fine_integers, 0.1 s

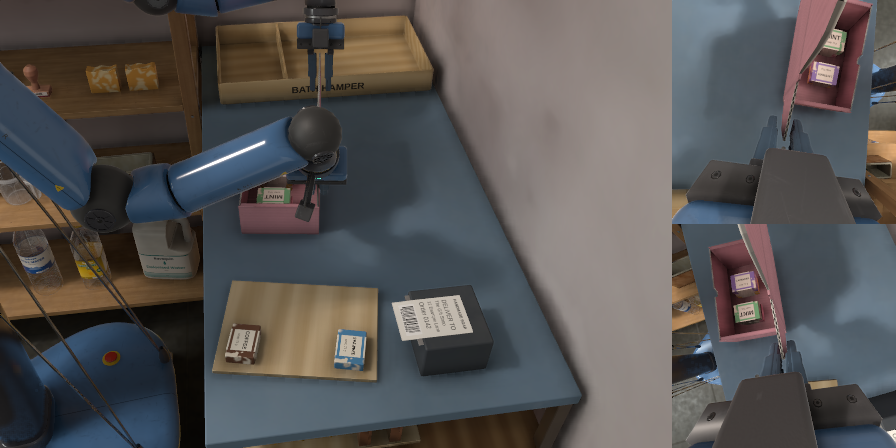R 589 -165 167, 13 50 -86, 97 -25 1, 10. L 670 149 167, -10 -38 -92, -97 25 0, 21. Base. Camera 388 -1003 902, 19 69 -69, 97 -25 2
58852,-16490,16703,-21765,-16852,-6064,1040,66968,14852,16670,17149,-22174,3512,2097,0,0,0

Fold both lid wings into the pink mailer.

58799,-16465,16673,-21759,-16855,-6092,0,66977,14776,16669,17145,-22166,3522,298,8,15,1
